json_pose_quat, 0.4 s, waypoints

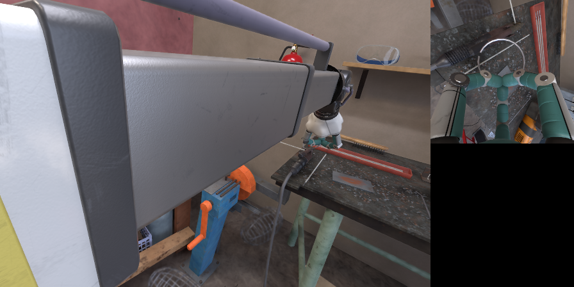R 933 -399 920, 57 -25 -78, 16 -90 41, 1, tips 0 -7 132, 8 3 133, -8 5 132. Camera 254 -205 1154, 89 21 -40, 26 -96 9
{"arm": {"position": [0.933, -0.399, 0.920], "rotation": [0.175, 0.934, 0.139, 0.277], "gripper": 0.001, "thumb": [0.000, -0.007, 0.132], "index": [0.008, 0.003, 0.133], "middle": [-0.008, 0.005, 0.132]}}

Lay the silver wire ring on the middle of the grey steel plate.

{"arm": {"position": [0.931, -0.536, 0.874], "rotation": [0.066, 0.991, -0.004, 0.114], "gripper": 0.000, "thumb": [0.000, -0.001, 0.127], "index": [-0.002, -0.001, 0.126], "middle": [0.001, -0.001, 0.125]}}
